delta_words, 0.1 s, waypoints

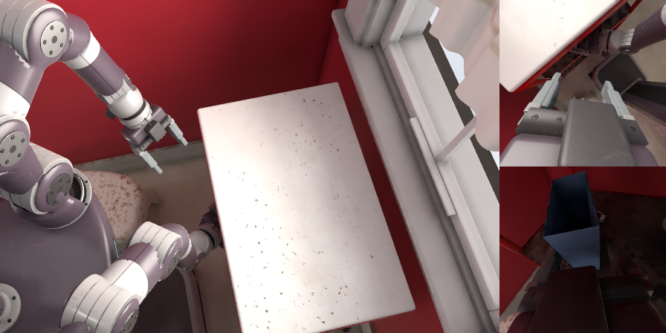R -28 1203 364, 59 47 65, 73 2 -68, 88. L -195 967 430, 37 88 -29, -61 0 -79, 79. Camera 1784, 0 92 38, 100 0 0

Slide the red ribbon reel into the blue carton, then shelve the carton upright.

R left 37 up 8 near 42 tipaway 0 L right 0 tipaway 0
